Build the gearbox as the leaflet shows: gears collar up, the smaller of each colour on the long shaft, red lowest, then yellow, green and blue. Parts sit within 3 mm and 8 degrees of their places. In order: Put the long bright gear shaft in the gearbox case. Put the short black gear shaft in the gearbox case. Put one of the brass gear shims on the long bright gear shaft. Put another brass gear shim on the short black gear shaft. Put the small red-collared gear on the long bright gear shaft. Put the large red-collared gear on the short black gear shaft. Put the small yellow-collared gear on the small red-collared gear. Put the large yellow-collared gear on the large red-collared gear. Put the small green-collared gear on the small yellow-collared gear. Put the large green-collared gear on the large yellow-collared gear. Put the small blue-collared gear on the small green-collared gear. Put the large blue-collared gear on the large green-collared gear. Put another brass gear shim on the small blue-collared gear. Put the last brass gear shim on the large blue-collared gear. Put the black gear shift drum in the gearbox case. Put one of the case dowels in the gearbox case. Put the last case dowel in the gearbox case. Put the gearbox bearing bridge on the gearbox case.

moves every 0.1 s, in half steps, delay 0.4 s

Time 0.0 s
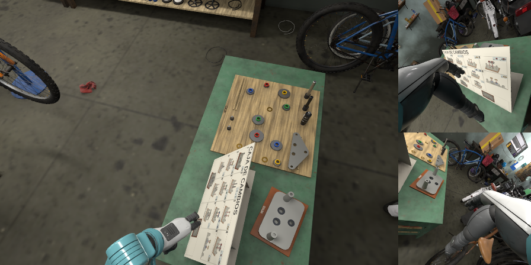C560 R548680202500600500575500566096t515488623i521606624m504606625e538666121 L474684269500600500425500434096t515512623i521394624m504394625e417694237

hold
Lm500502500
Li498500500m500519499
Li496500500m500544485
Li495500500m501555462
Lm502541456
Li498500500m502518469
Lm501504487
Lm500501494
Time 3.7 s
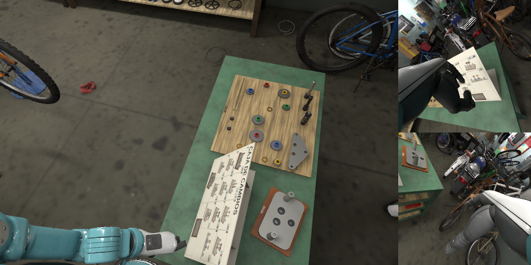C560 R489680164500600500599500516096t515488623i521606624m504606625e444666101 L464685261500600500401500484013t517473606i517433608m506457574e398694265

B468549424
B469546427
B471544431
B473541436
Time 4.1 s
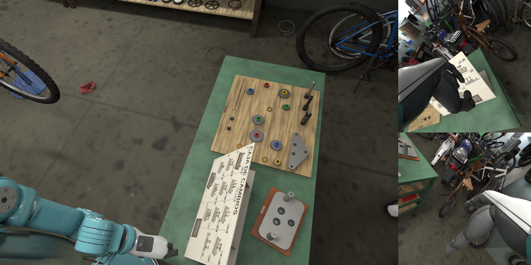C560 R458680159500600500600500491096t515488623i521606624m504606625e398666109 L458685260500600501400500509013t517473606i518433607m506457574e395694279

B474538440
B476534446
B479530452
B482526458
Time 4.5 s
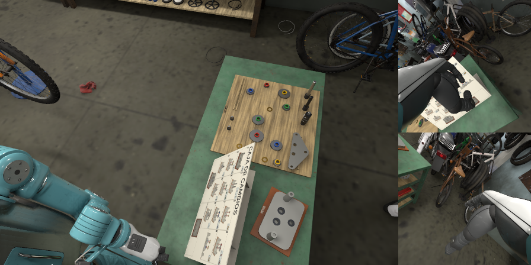C560 R431680161500600500595500469096t515488623i521606624m504606625e360666127 L453685260500600500405500531013t517473606i518433607m506457574e396694293

B485521465
B488516473
B491512481
B494507489
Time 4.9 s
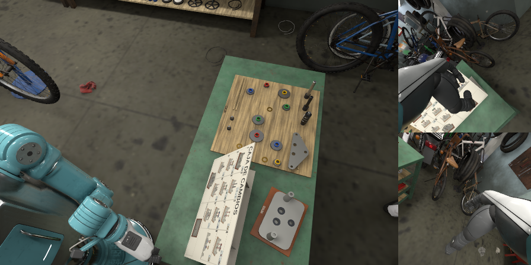C560 R411680167500600500589500454096t515488623i521606624m504606625e335666145 L449685260500600500411500546013t517473606i518433607m506457574e398694302

B498503495
B498504497
B496508494
B492515490
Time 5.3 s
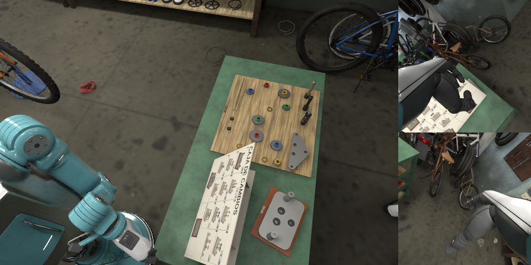C560 R403680170500600500585500447096t515488623i521606624m504606625e323666156 L447685261500600500415500553013t517473606i518433607m506457574e400694307

B489521485
B486527481
B483532477
B481538473
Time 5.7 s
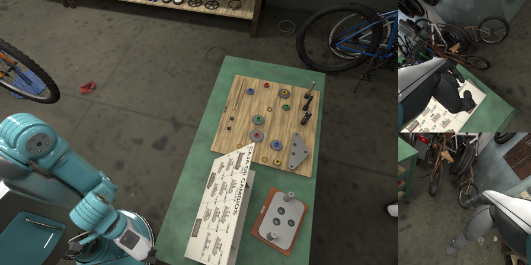C560 R401680172500600500584500446096t515488623i521606624m504606625e321666159 L447685262500600500416500554013t517473606i518433607m506457574e401694309

B479542470
B478546467
B476550464
B474554462
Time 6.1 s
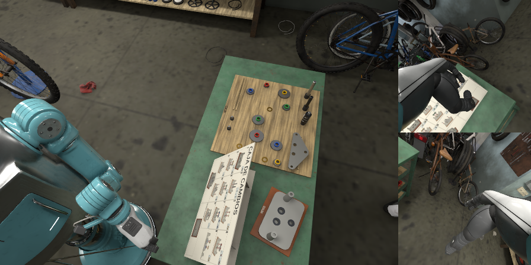C560 R396680183500600500580500440096t515488623i521606624m504606625e316666173 L448685270500600500420500559013t517473606i518433607m506457574e404694319

B472557460
B471559458
B471561456
B471563455
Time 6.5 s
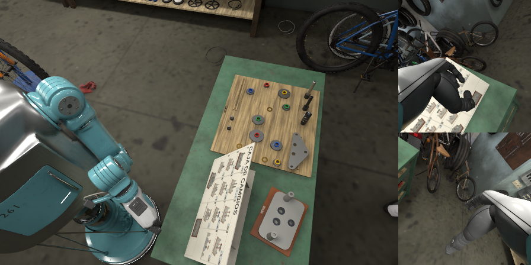C560 R389680201500600500574500432096t515488623i521606624m504606625e309666199 L450685282500600500426500568013t517473606i518433607m506457574e411694335

B470564455
B469564455
B470563455
B470562456
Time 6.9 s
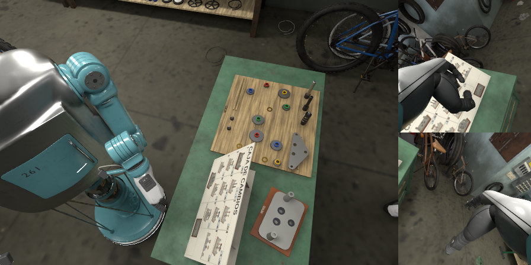C560 R383680226500600500564500423096t515488623i521606624m504606625e304666234 L454685298500600500436500577013t517473606i518433607m506457574e423694355

B471561457
B472559458
B473556460
B474553462
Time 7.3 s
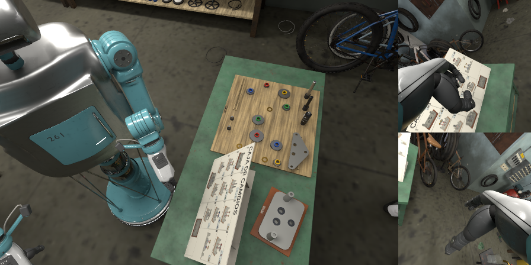C560 R381680252500600500552500415096t515488623i521606624m504606625e303666271 L461685314500600500447500585013t517473606i518433607m506457574e438694374

B476549465
B478545468
B480541471
B482536474
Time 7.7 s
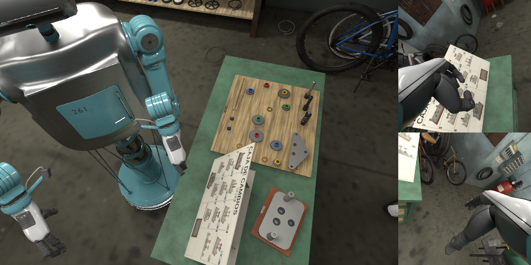C560 R382680276500600500541500409096t515488623i521606624m504606625e308666306 L470685327500600500459500591013t517473606i518433607m506457574e455694390

B484531478
B487525482
B490520485
B493514489
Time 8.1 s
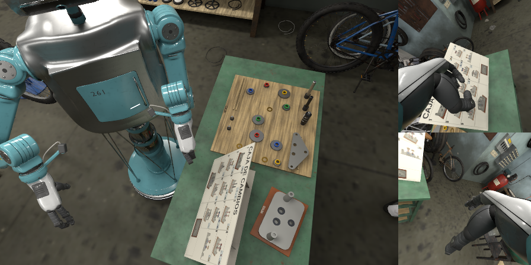C560 R385680294500600500532500405096t515488623i521606624m504606625e314666332 L477685336500600500468500595013t517473606i518433607m506457574e469694401

B496508494
hold
hold
hold
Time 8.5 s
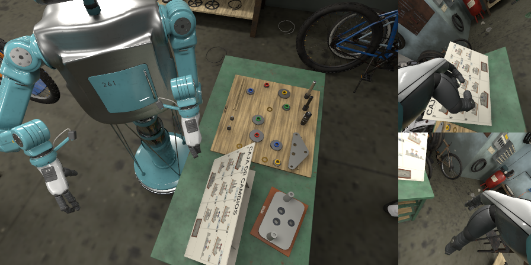C560 R388680304500600500527500404096t515488623i521606624m504606625e319666347 L482685341500600500473500596013t517473606i518433607m506457574e478694407

hold
L504500497500502498500
L504500489501504496500e519496493
L507500483501504494500e532494486
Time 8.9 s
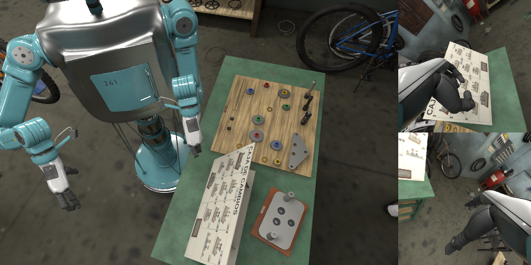C560 R388680305500600500526500403096t515488623i521606624m504606625e320666350 L482685341500600500474500596013t517473606i518433607m506457574e480694407

L513498480503506491500e544490482
L518498475505508491500e553486479
L525498471504508489500e563480477
L533500470506506487500e571474476
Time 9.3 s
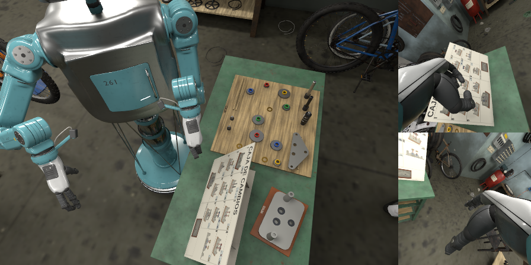C560 R388680305500600500526500403096t515488623i521606624m504606625e320666350 L483685340502600501475500597013t517473606i518433607m506457574e481693407

L545498468509504484500e580464472
L557496468511502482500e587454473
L574492471511498482500e594444478
L591488474513492483500e596434481
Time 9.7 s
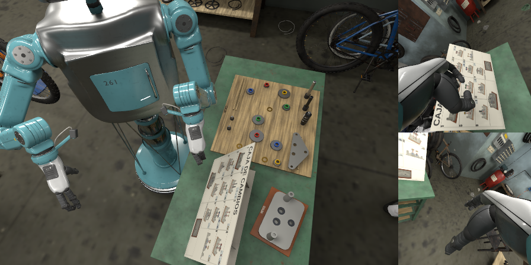C560 R388680305500600500526500403096t515488623i521606624m504606625e320666350 L488685334510599503480499598013t517473606i518433607m506457574e492690402

L608480481516486485500e597422487
L626472490516478485500e597410497
L643460504514470487500e595402510
L656448520510462490500e589396523
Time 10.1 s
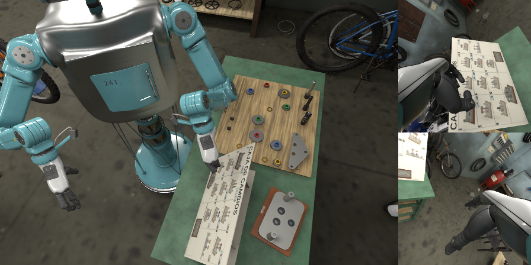C560 R388680305500600500526500403096t515488623i521606624m504606625e320666350 L502683328524596512480493598013t517473606i518433607m506457574e510681396

L665436539507454493500e579392537
L671424560504446497500e570390553
L668416583498440502500e558394565
L662410604493436507500e546400581
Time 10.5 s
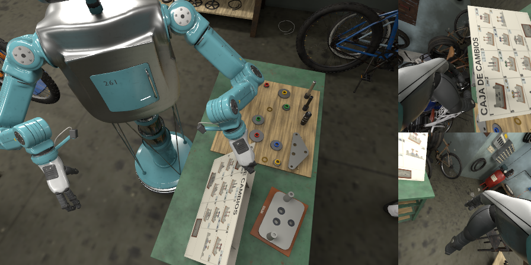C560 R388680305500600500526500403096t515488623i521606624m504606625e320666350 L530676328529591528461485591013t517473606i518433607m506457574e531662395

L655406621490440512500e535402587
L647406637488454512500e523416596
L637412645488478512500e511434602
L623424647487498508500e502452595
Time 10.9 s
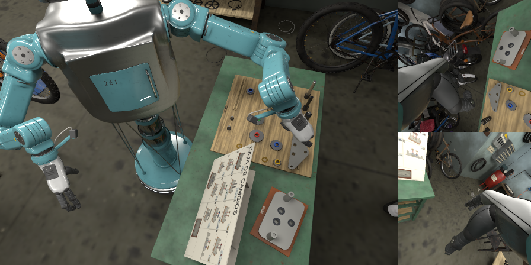C560 R388680305500600500526500403096t515488623i521606624m504606625e320666350 L566660342515591539428484567013t517473606i518433607m506457574e546639406

L609440650487510504500e493468590
L595458652484514503500e489478589
L581476652482512501500e484490584
Re502504498 L567496651482510499500e480506574
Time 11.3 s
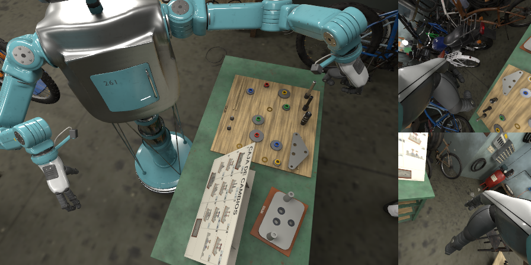C560 R388680305500600500526500403096t515488623i521606624m504606625e320666350 L596641371496594533414480547013t517473606i518433607m506457574e551621425

L553514643481510497500e481518568
L541528633481508495500e480522562
L531536620483504495500e479522554
L522540604485502494500e483526543
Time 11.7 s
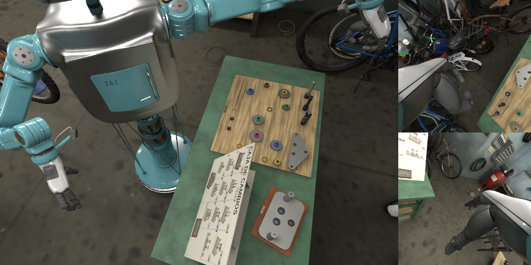C560 R388680305500600500526500403096t515488623i521606624m504606625e320667349 L615633403496598521419484556013t517473606i518433607m506457574e549616444

L515542585487502494500e483524533
Re502502500 L510540567489502496500e486524525
L505532552491500497500e489518518
L502524536493500497500e494516511
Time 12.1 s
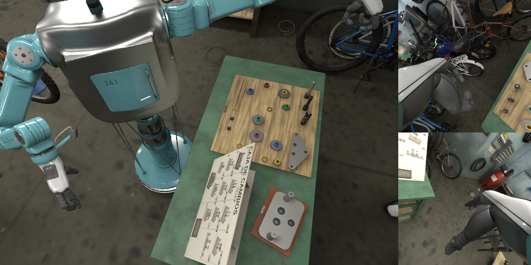C560 R388680305500600500526500403096t515488623i521606624m504606625e320667350 L623640431499600507421495562013t517473606i518433607m506457574e545620457

L501514520e497508507
L501506506
hold
hold
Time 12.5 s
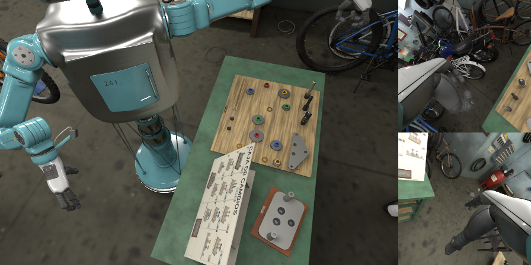C560 R388680305500600500526500403096t515488623i521606624m504606625e320667350 L625648444502600499422502562013t517473606i518433607m506457574e542625463

hold
hold
R500506500 L500504500
R500514500e500514500 L500512500e498508500
R500524500e504528497 L500524500e498518500
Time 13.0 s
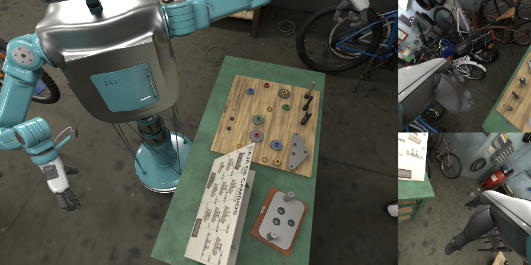C560 R388680305500600500526500403096t515488623i521606624m504606625e320667350 L625649445502600499422503563013t517473606i518433607m506457574e541626464

R500532500e505540495 L500532500e498528500
R500540498e504546497 L500540498e498534500
R500548500e502550500 L500548498e498540500
R500556500e500552502 L500554498e498542500
R502554500e502552500 L500552500e498542498
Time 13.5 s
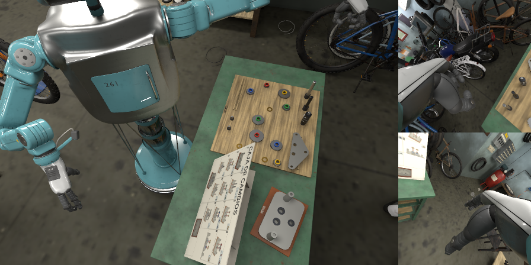C560 R388683305500600500526500403096t515488623i521606624m504606625e320670350 L625652445502600499422502563013t517473606i518433607m506457574e541628464

R500546500e503550495 L500546500e499542496
R500544500e503548495 L500546500e501542494
R500546500e501548496 L500546500e501542494
R500546500e503548495 L500544500e501542494
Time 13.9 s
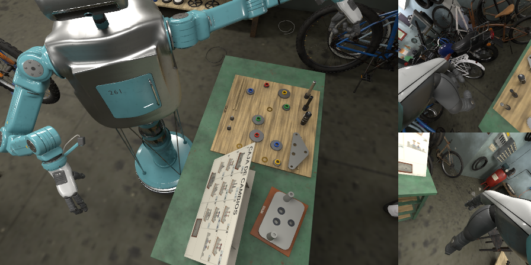C560 R388694305500600500526500403096t515488623i521606624m504606625e321680350 L625662445502600499422503563013t517473606i518433607m506457574e540637464

R500542500e503548493 L500540500e501540492
R500542500502500500500e503548493 L500542498e501540492
R500544500e503546493 L500546498e501540492
R500544500e503546493 L500544500e501540492
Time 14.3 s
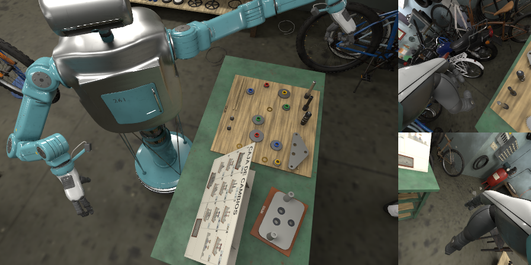C560 R388704305500600500526500403096t515488623i521606624m504606625e321691349 L625672445502600499422503563013t517473606i518433607m506457574e540646463

R500544498e503548493 L500542502e501540492
R500544498e505550493 L500544500e501542492
R502544498e507554495 L500544500502500502500e500542490
R502548498502500502500e509552494 L500542500e502542489
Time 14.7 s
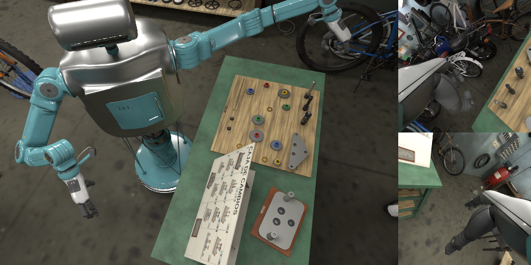C560 R388713305500600501526501403096t515488623i521606624m504606625e321701348 L626681445502600499422503563013t517473606i518433607m506457574e540655462

R501552496e505550495 L500542498500500500500e501540492
R501558494504500501500e503550495 L500544500e499542492
R501556496504500501500e503548493 L500542500e500540490
R501554496504500501500e503546491 L500540500e500540490
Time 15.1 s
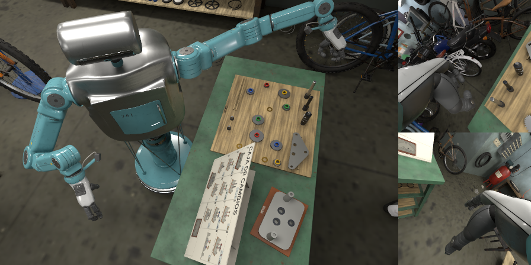C560 R388723304500600501526501403096t515488623i521606624m504606625e322712347 L625691445502600499422502563013t517473606i518433607m506457574e540664460

R501558496504500501500e501548494 L500542502e500542490
R501560494506500501500e503548493 L500544502e502542487
R501558494507500503500e503548491 L500540500e502542487
R501548496e504544489 L500534500e502538487
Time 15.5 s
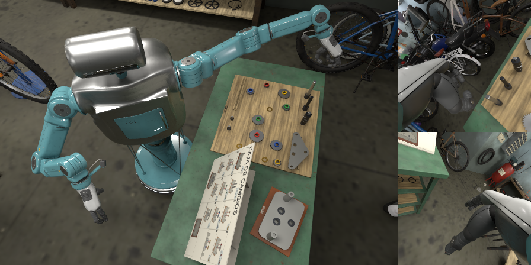C560 R388735304499600504526504404096t515488623i521606624m504606625e323723346 L626700445502600499422502563013t517473606i518433607m506457574e540673458

R500536498502500502500e504540487 L498526502498500500500e502530487
R500522500502500500500e503526491 L498516502e503520491
R500510500502500500500 L500508502
hold
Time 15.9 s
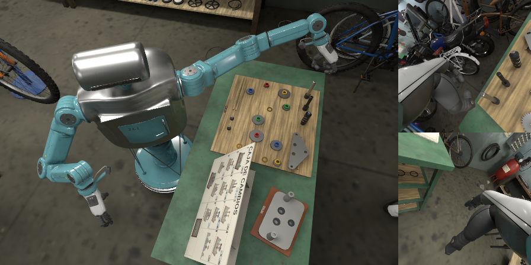C560 R388747303498600508526508404096t515488623i521606624m504606625e323733344 L626709445502600499422502563013t517473606i518433607m506457574e540682456

hold
hold
L500500498
R500502500 L500504498
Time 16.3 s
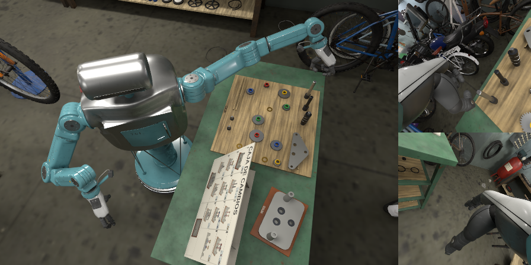C560 R388752302498600509526509404096t515488623i521606624m504606625e324739342 L625712445502600498422503563013t517473606i518433607m506457574e541686454

L500522498
L499542494
L499556492
L499560494
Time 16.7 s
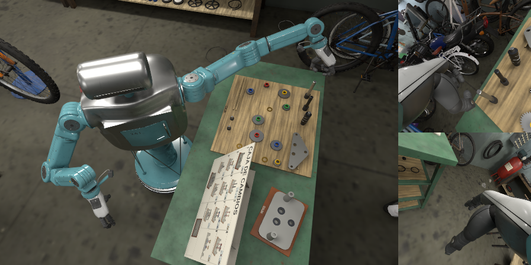C560 R388752303498600509526510404096t515488623i521606624m504606625e324739343 L625712445502600498422503563013t517473606i518433607m506457574e541686454

L500548498
L500532500
L500516500
hold
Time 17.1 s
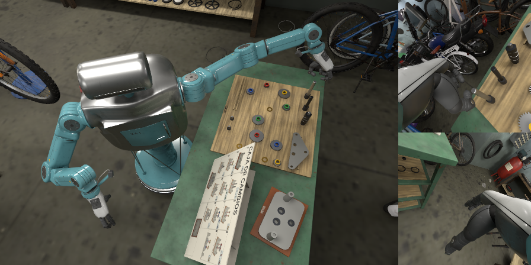C560 R388752302498600509526510404096t515488623i521606624m504606625e324739343 L625720444502600498422502562013t517473606i518433607m506457574e539691456

hold
Lt501497500i500502500
Lt500495500i500505500
hold
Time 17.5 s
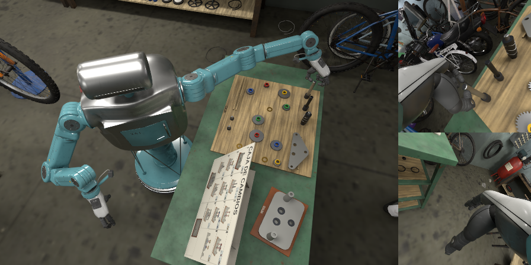C560 R388752303498600509526510404096t515488623i521606624m504606625e324739343 L625728444502600498422503563013t517473606i518433607m506457574e538695456

Lt500497500i500505500
Li501505500
Lt501499500i501505500
Lt500502500i500501500
Lt501496497i501504497m500500499
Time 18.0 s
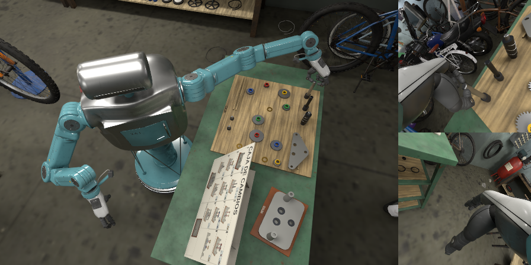C560 R388752302498600509526510404096t515488623i521606624m504606625e324739343 L625728444502600498422503563007t517469607i518437608m506457574e538695456

Lt501490494i502509494m500500497
Lt502485492i503513492
Li502512493m500500497
L498494500t502486493i500514492m500500497
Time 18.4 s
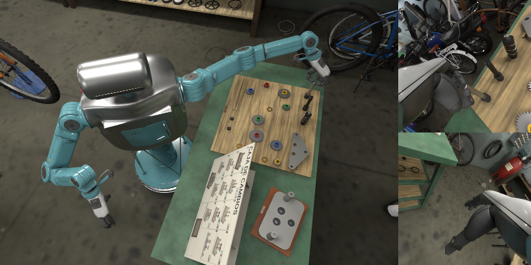C560 R388752302498600509526510404096t515488623i521606624m504606625e324739343 L625728444502600498422503563005t518469607i518441608m506457574e538695456

L498486500t502486493m500500497
L500476500m500500497
L502468498m500500497
L500462498
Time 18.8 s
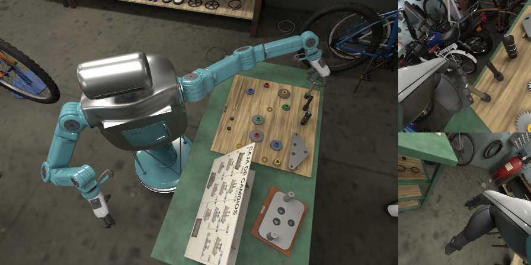C560 R388752302498600509526510404096t515488623i521606624m504606625e324739343 L625728444502600498422502563002t517466605i524442607m506457571e538695456

L498462500m500500497
L500476500
L500492500
L500498500m500499498
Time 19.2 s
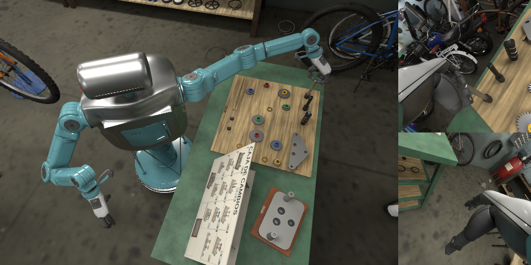C560 R388752302498600509526510404096t515488623i521606624m504606625e324739343 L625723444502600498422503563002t517466606i519441608m506457567e539692456

hold
L498496498
L485488486
L467478473
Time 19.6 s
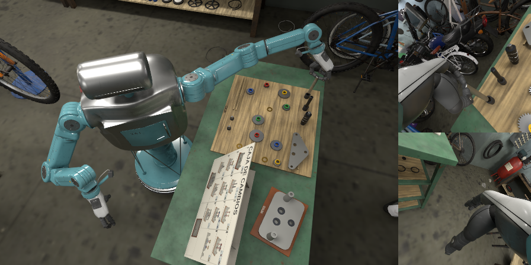C560 R388752302498600509526510404096t515488623i521606624m504606625e324739343 L625718444502600498422502563002t517466606i519441608m506456565e540690455

L442478455500498500500
L423486440
L413494432498498500500
L411496430
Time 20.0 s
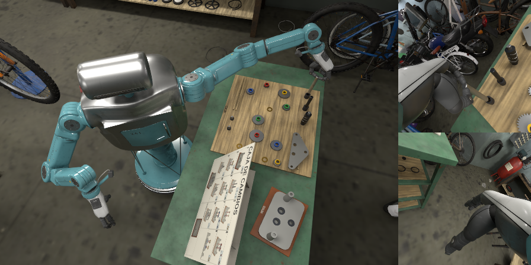C560 R388752302498600509526510404096t515488623i521606624m504606625e324739343 L624717443502600498422502563003t517466606i519441608m506455563e539690457

L410498428498498502500e460524525
L410500428498498502500
L412500428496498503500
L410500428498498502500
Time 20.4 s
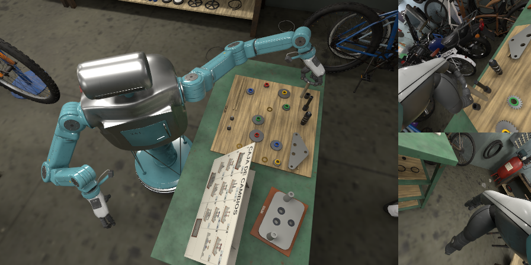C560 R388752303498600509526510404096t515488623i521606624m504606625e324739343 L609714431503600499421503561003t517466606i519441608m506455563e528696466

L412500426498498502500e485506509
L414500426498498502500e498506500
L421500418498498502500e517498491
L428500413498498502500e532486484
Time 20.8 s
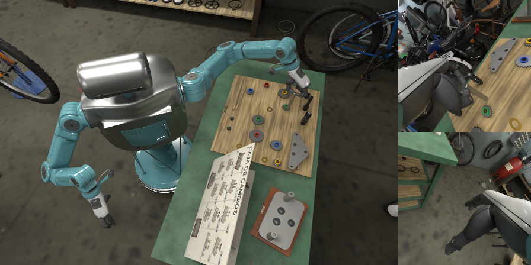C560 R388752302498600509526510404096t515488623i521606624m504606625e324739343 L590714416503600498420503560003t517466606i519441608m506455563e520699471

L441500405498498502500e553474468
L450500399498498502500e570470449
L463500393498498500500t503486492i502515491e582468433
L475500391498498500500e586466420
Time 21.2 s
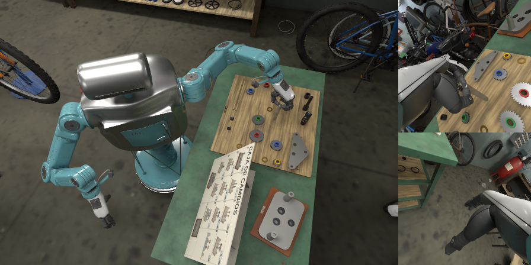C560 R388752302498600509526510404096t515488623i521606624m504606625e324739343 L572714400502600498419503558003t517466606i519441608m506455563e520700471

L489500388498498500500e583462403
L501500386e575468392
L509498387498498500500
L515498390498496500500
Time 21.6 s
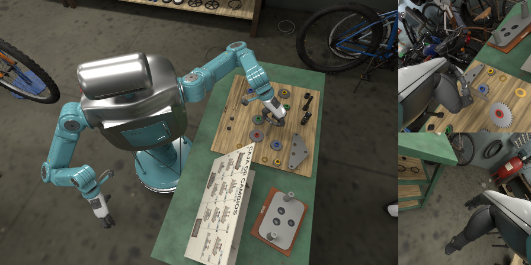C560 R388752302498600509526510404096t515488623i521606624m504606625e324739342 L561714378502600497418503557003t518466606i519441608m506455563e533694462

L519500389
L519500387498498500500
L519500387498498500500
L519498389498496498500
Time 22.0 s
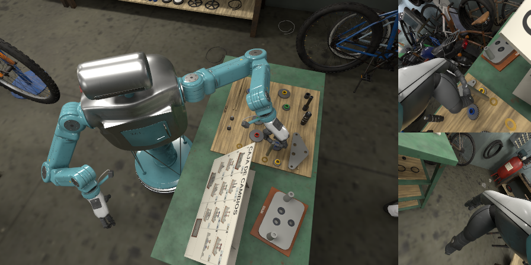C560 R388752302498600509526510404096t515488623i521606624m504606625e324739343 L560714354502600497417503556003t518466606i520442608m506455563e549687440

L520500391
L518500395498498498500e495488401
Re500500500 L517504408e490488419
L515504424498498498500
